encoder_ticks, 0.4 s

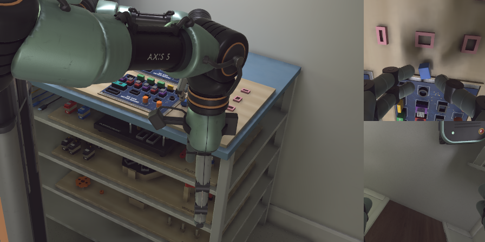R joints -24 88 132 72 -74 -46, 328 -370 1069, 0 0 -100, 0 100 0, 126, tips 0 -75 146, 12 74 147, -12 74 147. L joints -12 4 102 -5 -93 62, 330 297 843, -7 16 -98, -48 -87 -11, 24, tips 0 21 145, 12 -20 147, -12 -19 146. Torso joints 877. Base. Camera 266 -969 1584, 4 83 -55, 100 0 6
1770,3044,3551,2862,1210,1527,126,0,-75,146,12,74,147,-12,74,147,1908,2099,3203,1991,985,2758,24,0,21,145,12,-20,147,-12,-19,146,877,0,0,2048

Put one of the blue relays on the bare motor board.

1776,3031,3549,2857,1197,1522,126,0,-75,146,12,74,147,-12,74,147,1871,2200,3219,2194,1056,2945,24,0,21,145,12,-20,146,-12,-19,147,877,0,0,2048
